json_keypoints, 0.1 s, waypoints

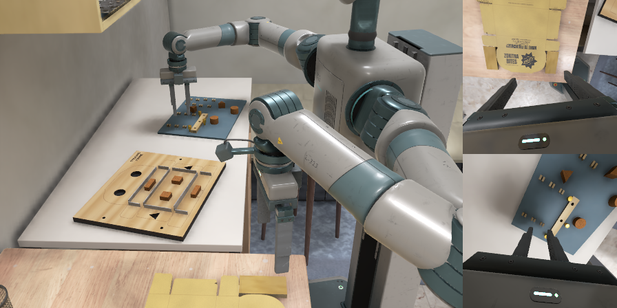R 480 -539 82, 0 1 -100, -100 4 0, 38. L 355 364 207, 0 0 -100, 0 -100 0, 128. Base. Camera 516 980 761, -12 -86 -50, -99 16 -3
{"right": {"points": [480.3, -540.3, 201.9, 509.0, -540.4, 81.8, 451.4, -538.1, 81.9]}, "left": {"points": [354.6, 364.3, 327.4, 354.7, 289.9, 207.6, 354.4, 437.9, 207.1]}, "base": [0.0, 0.0, 0.000]}

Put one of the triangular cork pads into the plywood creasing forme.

{"right": {"points": [447.4, -641.7, 200.1, 474.2, -650.9, 80.0, 420.1, -631.0, 80.3]}, "left": {"points": [354.8, 364.6, 327.1, 354.8, 290.6, 207.0, 354.5, 438.6, 207.1]}, "base": [-0.6, -0.2, 0.000]}
